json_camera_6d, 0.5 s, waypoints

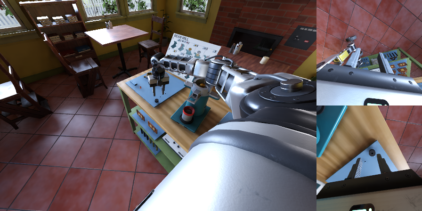R 1 -77 711, 0 69 73, -96 21 -20, 44. L -392 231 244, 0 69 73, -21 -71 67, 52. Base. Head -42 47. Camera 1339, 0 -68 -73
{"right": {"position": [0.001, -0.077, 0.711], "rotation": [0.290, 0.698, -0.655, -0.957, 0.209, -0.201], "gripper": 0.044}, "left": {"position": [-0.392, 0.231, 0.244], "rotation": [-0.978, 0.151, -0.143, -0.208, -0.712, 0.671], "gripper": 0.052}, "base": [0.000, 0.000, 0.000], "head": [-0.732, 0.820]}

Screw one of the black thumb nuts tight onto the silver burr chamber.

{"right": {"position": [-0.009, -0.066, 0.728], "rotation": [0.356, 0.687, -0.634, -0.935, 0.260, -0.244], "gripper": 0.044}, "left": {"position": [-0.392, 0.231, 0.244], "rotation": [-0.978, 0.152, -0.143, -0.209, -0.712, 0.671], "gripper": 0.052}, "base": [0.000, 0.000, 0.000], "head": [-0.731, 0.820]}
